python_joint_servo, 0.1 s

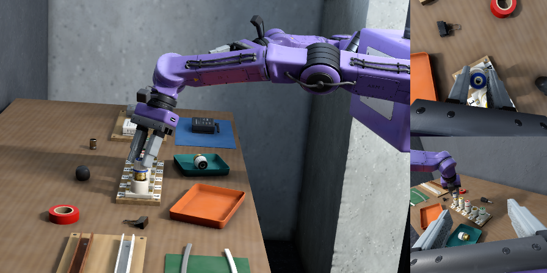R joints 119 108 61 144 63 19 4, 474 -235 1064, 82 54 -16, 56 -82 13, 94. L joints 101 -10 33 28 100 81 52, 726 116 899, 32 30 -90, 68 -73 0, 30. Torso joints 691. Camera 864 1572 1412, -18 -94 -29, -98 17 7
right.servo_j([2.080, 1.877, 1.071, 2.510, 1.106, 0.332, 0.074])
right.gripper.move(0.094)
left.servo_j([1.763, -0.182, 0.574, 0.480, 1.740, 1.419, 0.915])
left.gripper.move(0.030)
torso.move(0.691)

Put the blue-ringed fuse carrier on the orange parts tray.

left.servo_j([1.822, -0.156, 0.577, 0.573, 1.740, 1.419, 0.968])
left.gripper.move(0.000)
